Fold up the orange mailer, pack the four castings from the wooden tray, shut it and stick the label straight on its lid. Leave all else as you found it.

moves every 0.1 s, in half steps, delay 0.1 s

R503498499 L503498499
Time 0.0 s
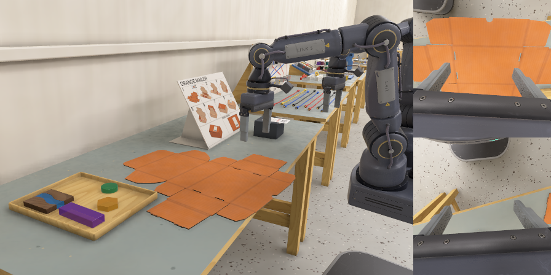C517 R625577587500600500435500424110e700499599 L537579495500600500435500424110e613505489

R503494499 L503494499
R503486499e500486500 L502484501e500486500
R504472502e500470500 L504470502e500470500
R504458502e500458500 L504456502e500456500
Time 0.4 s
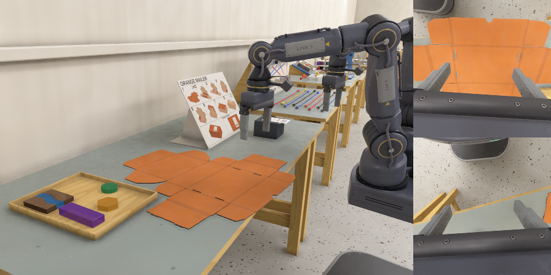C517 R625575586500600500435500424110e700498599 L537577495500600500435500424110e613504489

R502446501e502454501 L503444499e503454499
R503442499e502454501 L503442499e503454499
R503448499e502456501 L503448499e502454501
R504454500e500456500 L504454502e500456500
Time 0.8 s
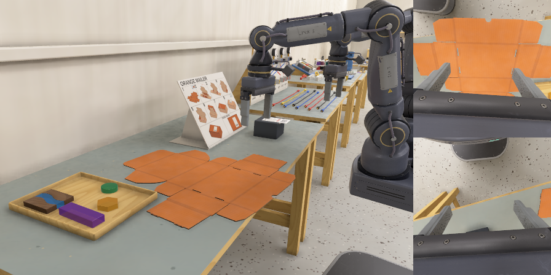C517 R625564587500600500435500424110e701489599 L537566495500600500435500424110e614495489

R504458502e500456500 L502456501e500456500
R504458502e500456500 L503456499e500456500
R503454499e500456500 L504454500e500456500
R503452499e500456500 L504452500e502456501
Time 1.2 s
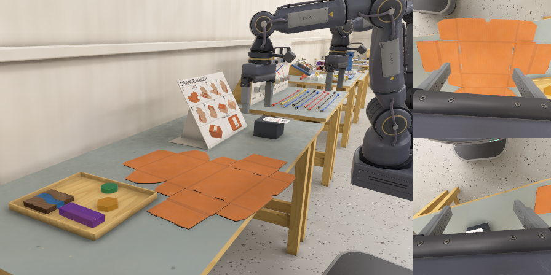C517 R625554587500600500435500424110e701478599 L537556495500600500435500424110e614484489

R503454499e500456500 L504454500e500456500
R502458501e500456500 L502456501e500458500
R502460501e500456500 L502458501e500456500
R504466502e498456499 L502464501e498456499
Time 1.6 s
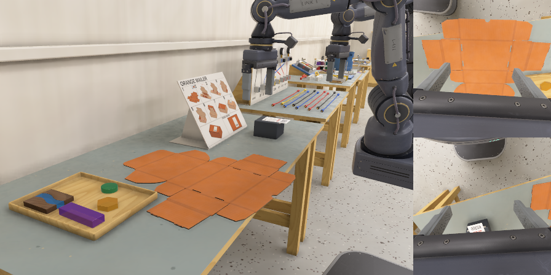C517 R625545587500600500435500424110e700469599 L537547495500600500435500424110e614475489

R504478500e498466499 L504476500e498466499
hold
hold
hold
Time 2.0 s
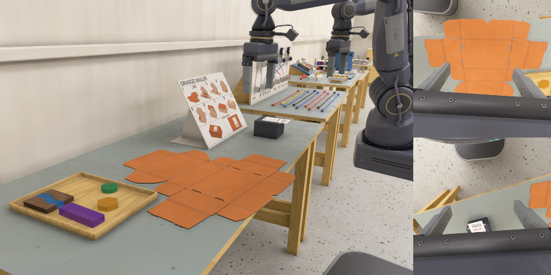C517 R625543587500600500435500424110e700465599 L537545495500600500435500424110e613471489

hold
hold
B500501500
B500506500
B500514501
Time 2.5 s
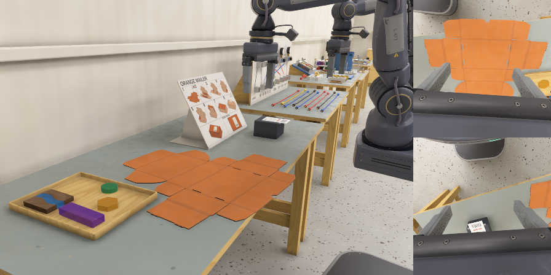C517 R625543586500600500435500424110e700465599 L537544495500600500435500424110e613471489

B501524502
B501533503
B501540503
B500547503
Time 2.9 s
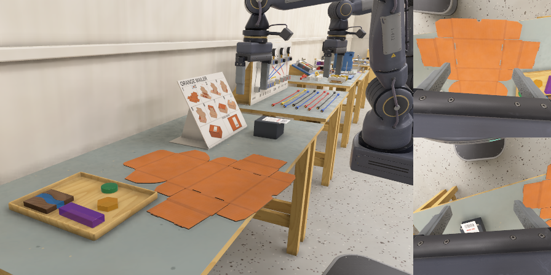C517 R618543578500600500436500423110e694465592 L530544486500600500436500423110e608471482

L503498499 B501554504
B501560504
B501566505
B501570505
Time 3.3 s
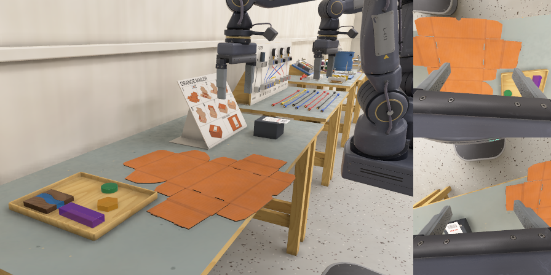C517 R600543558500600500437500423110e675465571 L513544465500600500437500423110e590471460

B501571505
B501575505
B501576505
B502576506
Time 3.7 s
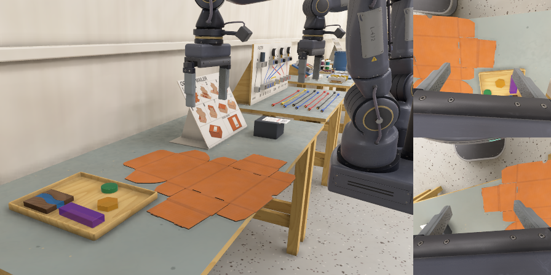C517 R580543534500600500438500422110e655465548 L495544439500600500438500422110e572471436

B502575505
B501571505
B501568505
B501563505
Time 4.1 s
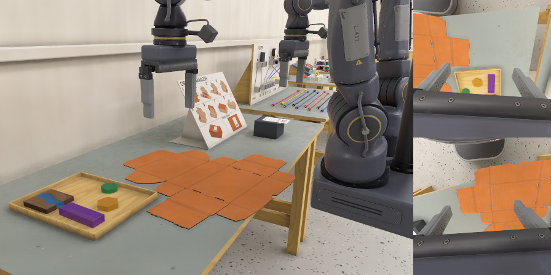C517 R563543513500600500439500421110e640465531 L479545417500600500439500421110e558471418

B501559504
B501553504
B501545503
B501536503
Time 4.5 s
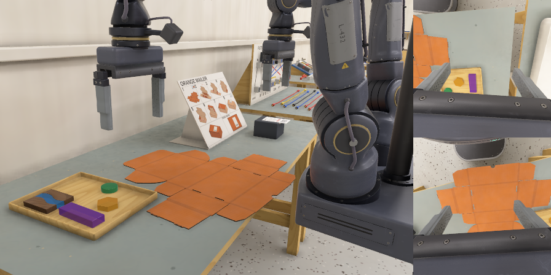C517 R548543494500600500440500420110e624465512 L465545397500600500440500420110e543471398

B500528502
B500521502
B500512501
hold
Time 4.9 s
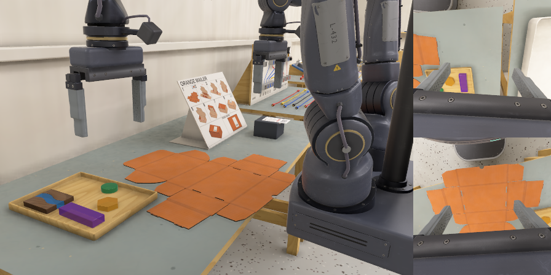C517 R541543485500600500440500420110e616465503 L459544388500600500440500420110e536471387

hold
hold
hold
hold
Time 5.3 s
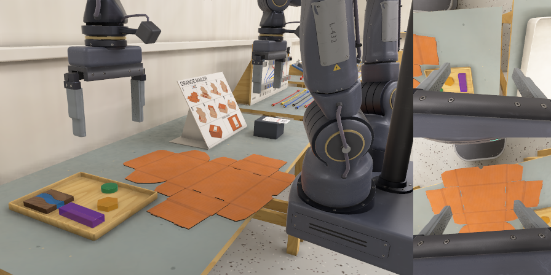C517 R541543485500600500440500420110e615465502 L459544388500600500440500420110e535471386

R497514521500500500460 L507514528500500500460
R494530544499500502460 L511528561503500499460
R489546568496500503460 L514544591503500499460
R485554577496500503460 L516552605503500499460
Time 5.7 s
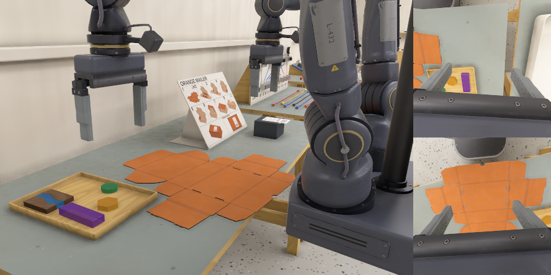C517 R540547490500600500440499420099e614465502 L459548395501600501440501420098e535471387

R482562587496500503460 L519560618503500499460
R482562587498500504460 L518558615504500497460
R481564591498500504469 L519558618504500497468
R481566591 L518560620504500497500
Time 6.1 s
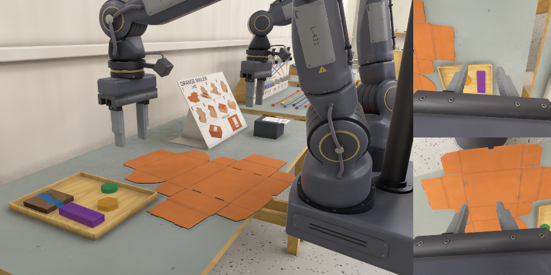C517 R535561510498600497440496420034e606467507 L462562422503600503440504420035e527473391

R481564589496500503500 L518560615
R482564591 L519560618505500498500
R481564591498500504500 L519560618
R481564589498500504500 L517558617
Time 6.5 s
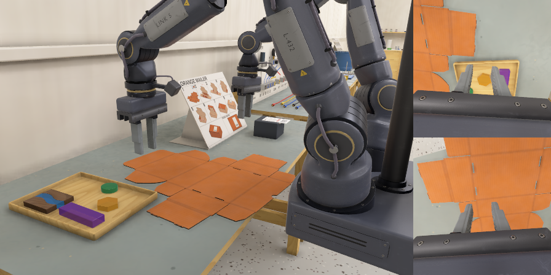C517 R531573526497600495441494420032e597470512 L465574443504600505441506420032e519476398

R482562587498500504500 L516558614503500499500
R482562587498500504500 L516558614505500498500
R481558580498500504500 L516558610
R484550570498500504500 L516552601504500497500
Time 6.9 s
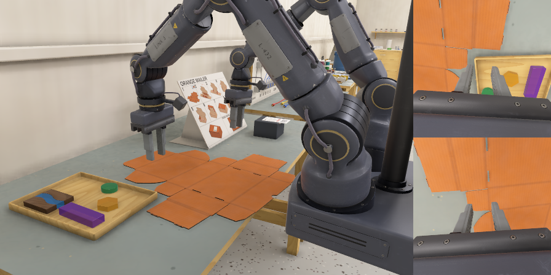C517 R526588546495600493441491420032e585481524 L468588469505600507441509420032e506485415

R488536552 L514538578
R493526537499500502500 L510526554
R498512519 L505512527
L503504508502500501500
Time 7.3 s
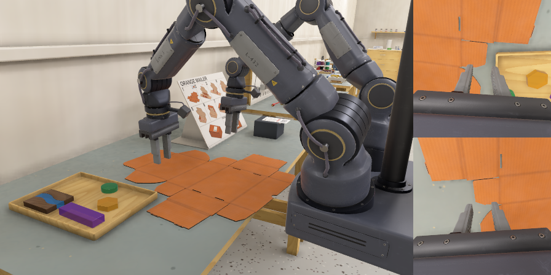C517 R524594554494599492441490420032e581485529 L470594481506600507441510420032e503489423

L501498498
hold
hold
hold
R503498499
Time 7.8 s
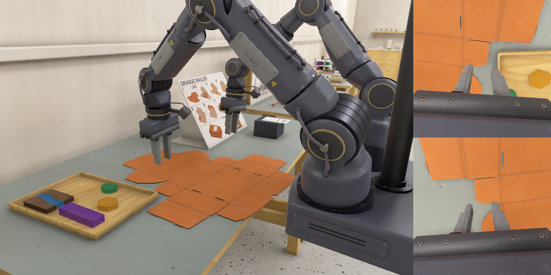C517 R524594555494599492441490420032e581486529 L470594482506599508441510420032e503490424

hold
L504498497
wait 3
R503532499 L500532500
R503566499 L501566503
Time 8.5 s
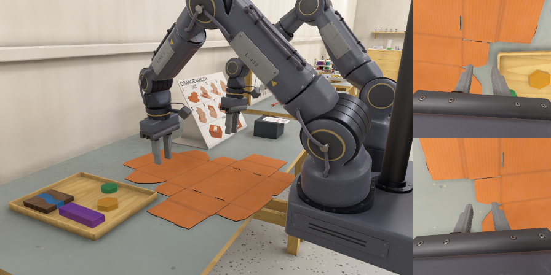C517 R524594555494599492441490420032e581486529 L470594481506599508441510420032e503490424

R501590498 L500590504
R500586500 L502584505
R501570498 L504568502
R503552499 L504552502
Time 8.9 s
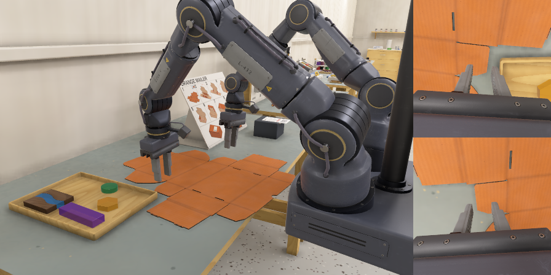C517 R524611555494599492441490420032e573496534 L470611482506599508441510420032e496499431

R501536498 L502538501
R501532498 L502532501
R501518498 L501518498
hold
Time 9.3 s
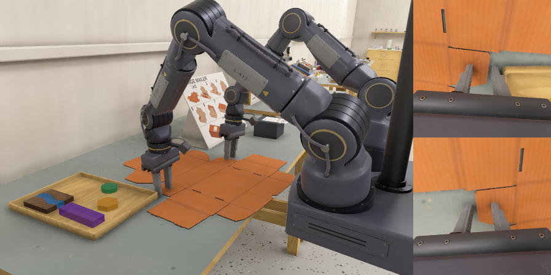C517 R524619555494599492441490420032e571499536 L470619483506599508441510420032e495503433

L503504499
hold
R501504498
R497502492 L505502503
R493502488 L508502506
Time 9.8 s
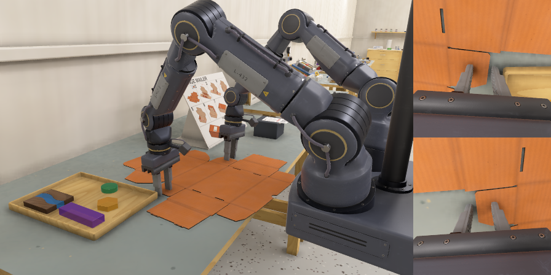C517 R524619554494600492441490420032e570499535 L470619483506600508441510420031e495503433

R491500482 L510502511
R489500481 L515500516
R493492488 L514494513
R495484491 L511484510
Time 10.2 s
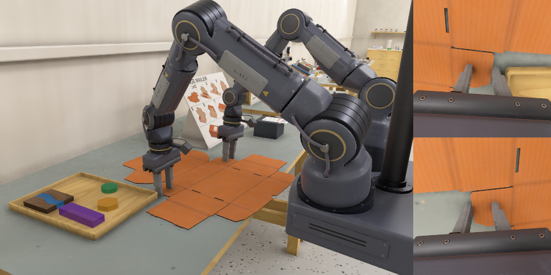C517 R522619553495600493441491420035e569499534 L471619484505600507441509420034e496502434

R494474490 L511474510
R493468488 L512466512
R489462481 L516462517
R486458478 L520458523e509484491
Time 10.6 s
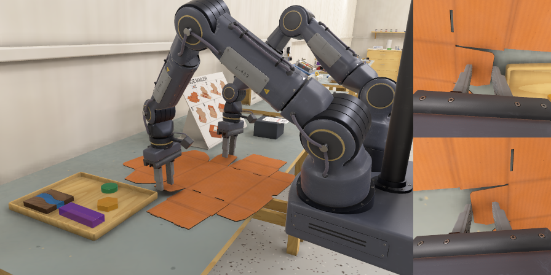C517 R522614552495600493441491420035e571497533 L471614484505600507441509420034e497500434

R481456471 L525454530
R475458464496500503500 L530458534504500497507
R470464457 L535464542506500496500
R466472450493500505500 L539472548507500495500
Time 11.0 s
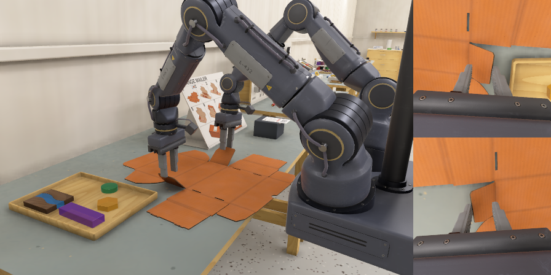C517 R519605548494600493440491420034e572492529 L474605489505600507441508420034e500496433

R464482447487500509500 L542482551513502491500
R462492446483500512500 L544492552518502486500
R464506449480498515500 L541506549521502484500
R466518450476498517500 L537518547522500482500
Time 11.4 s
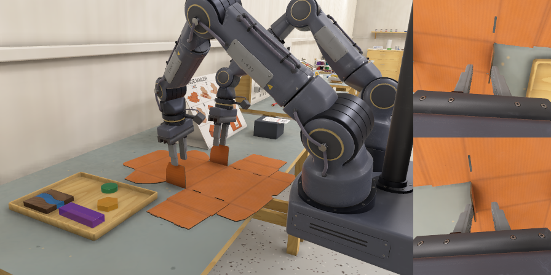C517 R512600538489598486441482421032e573490526 L482600498511598515442519421031e501494433

R471528459475500519500 L532528540522500482500
R478538467479502516500 L526538533521500484500
R481536471482500514500 L525536527520500487500
R488532474486500511500 L522532519516500490500
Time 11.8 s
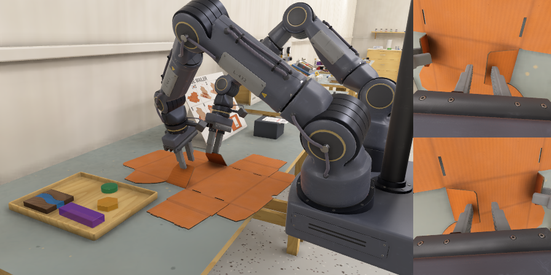C517 R505607530478593470445462426032e573497535 L488607507523593530445538425032e494503432

R491534482489500508500 L516534512510500494500
R494532488493500505500 L509532509506500496500
R496526494 L506526505
R499518497 L504518502
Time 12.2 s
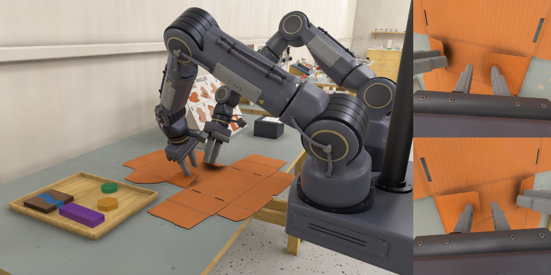C517 R504614527474590464446456428032e571503539 L490614509526590535447544428031e491509432

R501510498 L502510501
R502500501503500499500 L501500498
R507476508507500495500 L495476491494500504500
R515448519513500491500 L487448480487500509500
